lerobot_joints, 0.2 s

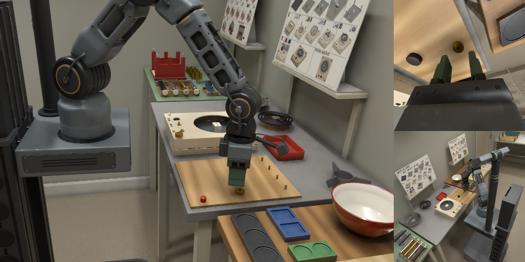R joints 33 35 107 0 38 -15, 434 -243 59, 0 0 -100, -30 -95 0, 38. Torso joints 547. Base. Camera 178 -964 501, 19 90 -40, 98 -19 5
{"j1.pos": 33.0, "j2.pos": 34.8, "j3.pos": 106.6, "j4.pos": -0.1, "j5.pos": 38.5, "j6.pos": -15.2, "grip.pos": 40, "t1.pos": 547.1, "forward.pos": 0.0, "left.pos": 0.0, "turn_left.pos": 0.0}

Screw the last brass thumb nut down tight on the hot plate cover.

{"j1.pos": 32.9, "j2.pos": 35.1, "j3.pos": 106.7, "j4.pos": -0.2, "j5.pos": 38.1, "j6.pos": -14.9, "grip.pos": 40, "t1.pos": 547.1, "forward.pos": 0.0, "left.pos": 0.0, "turn_left.pos": 0.0}
